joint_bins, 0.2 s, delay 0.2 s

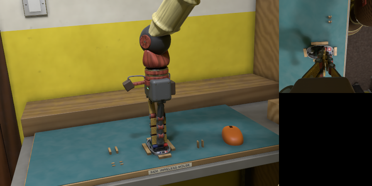R joints -24 3 35 101 1 42 124, 477 203 58, -1 1 -100, -98 19 1, 0. Torso joints 155. Camera -240 569 429, 88 -39 -28, -42 -91 -7

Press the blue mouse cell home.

128 130 129 127 128 126 128 0 128
